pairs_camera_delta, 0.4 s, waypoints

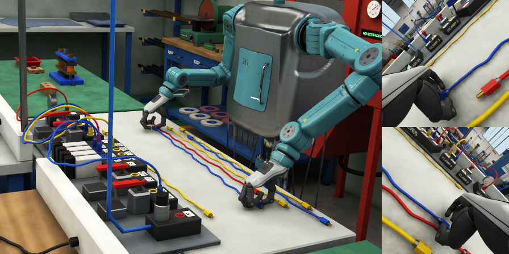R -143 10 2209, -1 95 30, -90 12 -42, 10, tips 17 29 106, 17 65 108, 6 43 74. L 181 223 1570, -2 95 30, 88 -12 46, 13, tips 17 -26 107, 18 -66 106, 6 -44 74. Base. Camera 633, 6 -96 -28

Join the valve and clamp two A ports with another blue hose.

R: position x=-12 y=+1 z=-6 grip=+1 thumb thumb_x=+0 thumb_y=-1 thumb_z=+0 index index_x=+0 index_y=+0 index_z=+0 middle middle_x=+0 middle_y=+0 middle_z=+0 | L: position x=+1 y=+2 z=+2 rotation rx=+0.3 ry=+0.1 rz=-0.3 grip=+2 thumb thumb_x=+0 thumb_y=+0 thumb_z=+1 index index_x=-1 index_y=-3 index_z=+3 middle middle_x=+0 middle_y=-1 middle_z=+0 | base forward=+0 left=+0 turn_left=+0.0
